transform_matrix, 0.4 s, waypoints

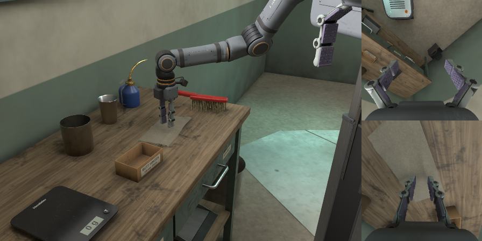R 448 -411 51, 0 0 -100, -41 91 0, 30. L 402 337 456, 0 0 -100, 0 100 0, 106. Camera 742 658 599, -28 -85 -44, -95 31 0
right matrix: -0.912 -0.409 -0.002 0.448 -0.409 0.912 -0.004 -0.411 0.003 -0.003 -1.000 0.051; gripper: 0.030
left matrix: -1.000 0.001 -0.003 0.402 0.001 1.000 -0.002 0.337 0.003 -0.002 -1.000 0.456; gripper: 0.106

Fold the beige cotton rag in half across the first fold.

right matrix: -0.939 0.344 -0.005 0.397 0.344 0.939 0.000 -0.493 0.005 -0.001 -1.000 0.049
left matrix: -1.000 0.001 -0.002 0.402 0.001 1.000 -0.001 0.337 0.002 -0.001 -1.000 0.456
